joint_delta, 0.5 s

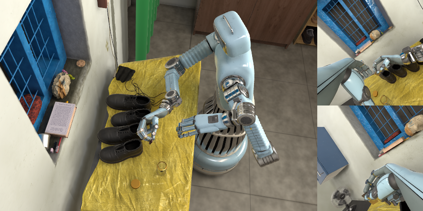R joints 78 -3 -56 88 -5 -41 126, 494 418 935, -25 94 -24, 94 29 16, 1, tips 16 79 126, 25 95 127, 6 96 127, -9 64 58, -22 63 51. L joints -34 72 109 121 108 -98 15, 306 427 1048, 0 0 -100, -100 0 0, 108, tips 16 -23 126, 25 -155 127, 7 -155 127, -11 -156 122, -28 -156 103. Torso joints 198. Camera 518 1062 2195, -4 -55 -84, -100 -4 7

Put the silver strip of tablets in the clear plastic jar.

R508432435381425636736499t500503499i500498499m501498499r500500500l501500500
